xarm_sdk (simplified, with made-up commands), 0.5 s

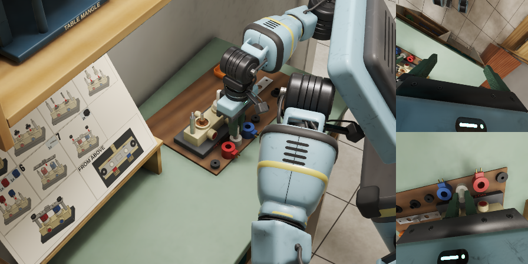R 506 -192 58, 0 0 -100, 40 92 0, 14. L 331 155 301, 0 0 -100, 0 100 0, 110. Base. Camera 320 846 1110, 19 -68 -71, -97 -26 -1
right.set_servo_cartesian([506.1, -192.3, 58.3, 179.8, -0.2, 156.3])
right.set_gripper_position(109)
left.set_servo_cartesian([330.9, 155.4, 300.6, -180.0, 0.0, 180.0])
left.set_gripper_position(850)
base.move(0.0, 0.0, 0.0)

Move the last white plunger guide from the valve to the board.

right.set_servo_cartesian([506.1, -192.4, 64.1, 179.8, -0.2, 156.3])
right.set_gripper_position(202)
base.move(-0.1, -0.2, 0.0)
